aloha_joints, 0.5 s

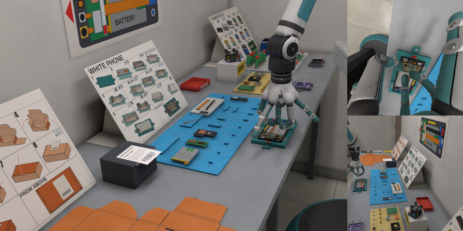R joints -38 26 126 0 28 95, 391 257 62, 0 0 -100, 53 -85 0, 18, tips 0 -17 133, 113 -37 129, 10 14 133, -10 14 133, -112 -37 129. Torso joints 705. Base. Camera 519 1361 576, 16 -90 -39, -99 -15 -6
[-0.658, 0.456, 2.192, 0.005, 0.490, 1.666, 0.11, 0.000, -0.017, 0.133, 0.113, -0.037, 0.129, 0.010, 0.014, 0.133, -0.010, 0.014, 0.133, -0.112, -0.037, 0.129, 0.705, 0.000, 0.000, 0.000]

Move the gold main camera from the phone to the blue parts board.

[-0.640, 0.504, 2.212, -0.003, 0.407, 1.640, 0.12, 0.000, -0.016, 0.133, 0.112, -0.037, 0.129, 0.011, 0.014, 0.133, -0.010, 0.014, 0.132, -0.112, -0.036, 0.129, 0.705, 0.000, 0.000, 0.000]
